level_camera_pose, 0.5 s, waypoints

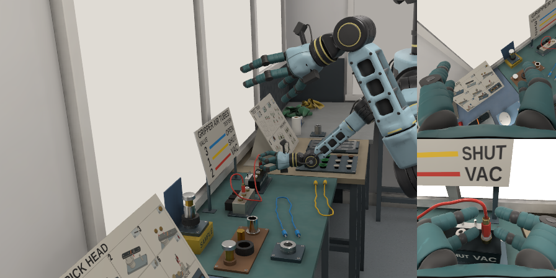R 164 647 1877, -97 5 23, 23 0 97, 21, tips 19 -18 109, 19 19 109, -19 19 109, -19 -19 109. L 119 178 1042, -73 48 49, 68 41 61, 112, tips 19 66 131, 19 -66 131, -19 -66 131, -19 66 131. Base. Camera 737, -2 27 96, 100 7 0
R541662719403505523523500597021t500500500i500500500m500500500r500500500 L530545511427548549568541561112t500500500i500500500m500500500r500500500 B500500500

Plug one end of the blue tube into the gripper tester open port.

R550660717403508524525504597025t500498500i500501501m500502501r500498500
